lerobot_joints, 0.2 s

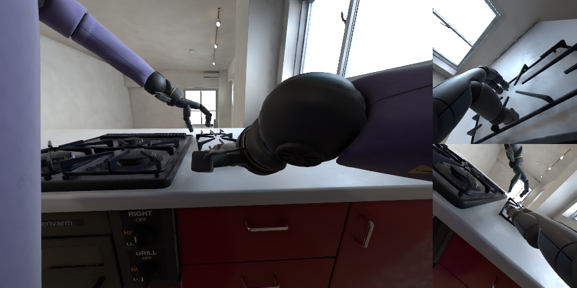R joints 86 -5 -93 93 -150 52 -115, 445 225 10, 12 29 -95, 60 74 31, 26, tips 52 88 64, 26 130 85, 7 130 85. L joints -27 125 3 83 15 28 92, 600 474 88, 25 -11 -96, -84 48 -27, 49, tips 16 -8 107, 26 -73 107, 7 -73 107. Torso joints 241. Camera 242 64 155, 72 65 -25, 67 -74 0
{"right_j1.pos": 86.0, "right_j2.pos": -4.8, "right_j3.pos": -93.4, "right_j4.pos": 93.2, "right_j5.pos": -149.9, "right_j6.pos": 51.8, "right_j7.pos": -114.9, "right_grip.pos": 32, "right_thumb_x.pos": 51.8, "right_thumb_y.pos": 87.8, "right_thumb_z.pos": 63.7, "right_index_x.pos": 26.3, "right_index_y.pos": 129.8, "right_index_z.pos": 84.8, "right_middle_x.pos": 7.2, "right_middle_y.pos": 129.8, "right_middle_z.pos": 84.8, "left_j1.pos": -26.6, "left_j2.pos": 125.1, "left_j3.pos": 3.1, "left_j4.pos": 83.1, "left_j5.pos": 15.1, "left_j6.pos": 27.6, "left_j7.pos": 91.6, "left_grip.pos": 59, "left_thumb_x.pos": 16.4, "left_thumb_y.pos": -8.2, "left_thumb_z.pos": 106.6, "left_index_x.pos": 26.3, "left_index_y.pos": -72.7, "left_index_z.pos": 107.4, "left_middle_x.pos": 7.2, "left_middle_y.pos": -72.7, "left_middle_z.pos": 107.4, "t1.pos": 240.9}

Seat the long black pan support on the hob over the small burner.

{"right_j1.pos": 83.3, "right_j2.pos": -5.3, "right_j3.pos": -94.4, "right_j4.pos": 92.6, "right_j5.pos": -152.2, "right_j6.pos": 53.5, "right_j7.pos": -115.7, "right_grip.pos": 31, "right_thumb_x.pos": 51.6, "right_thumb_y.pos": 87.9, "right_thumb_z.pos": 63.7, "right_index_x.pos": 26.3, "right_index_y.pos": 128.9, "right_index_z.pos": 84.6, "right_middle_x.pos": 7.2, "right_middle_y.pos": 128.9, "right_middle_z.pos": 84.6, "left_j1.pos": -39.7, "left_j2.pos": 123.8, "left_j3.pos": 14.6, "left_j4.pos": 71.5, "left_j5.pos": 16.9, "left_j6.pos": 37.3, "left_j7.pos": 86.0, "left_grip.pos": 100, "left_thumb_x.pos": 16.4, "left_thumb_y.pos": 10.9, "left_thumb_z.pos": 104.4, "left_index_x.pos": 26.3, "left_index_y.pos": -91.9, "left_index_z.pos": 106.3, "left_middle_x.pos": 7.2, "left_middle_y.pos": -91.7, "left_middle_z.pos": 106.4, "t1.pos": 240.2}
